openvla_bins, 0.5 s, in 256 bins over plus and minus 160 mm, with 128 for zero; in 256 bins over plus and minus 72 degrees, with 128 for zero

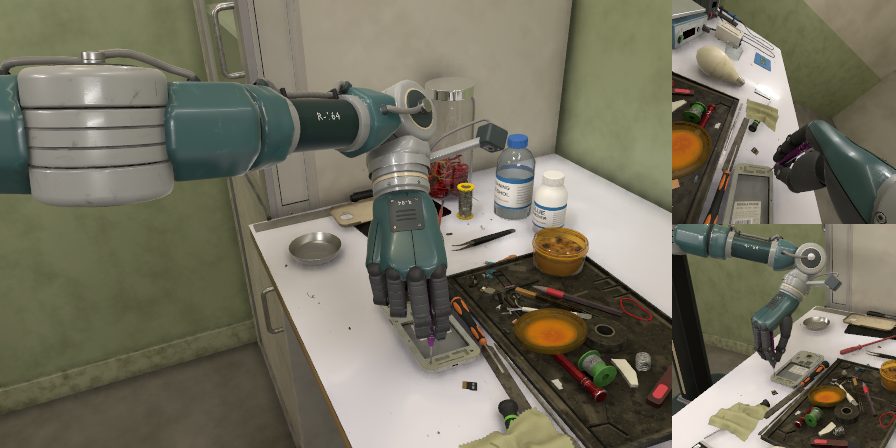R 98 105 595, 13 92 37, -6 38 -92, 0, tips 15 40 124, 25 56 126, 6 50 124, -10 41 61, -21 40 55. Camera 447, -8 -87 -49

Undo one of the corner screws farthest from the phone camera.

126 129 126 122 68 95 0 128 128 128 128 128 128 128 128 128 128 128 128 128 128 128
